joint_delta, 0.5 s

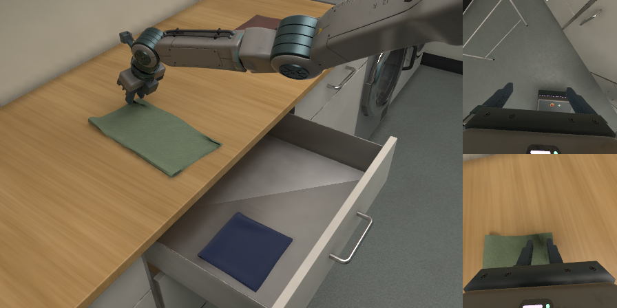R joints 35 45 35 24 -51 21, 607 -835 914, 33 -42 -84, -79 -61 0, 28. L joints 42 0 53 0 -95 0, 724 239 900, 0 0 -100, 0 -100 0, 110. Torso joints 887. Camera 486 177 1534, -10 -76 -65, -99 16 -4

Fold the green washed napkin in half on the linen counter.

R549487411489548461500 L500500501500499500500
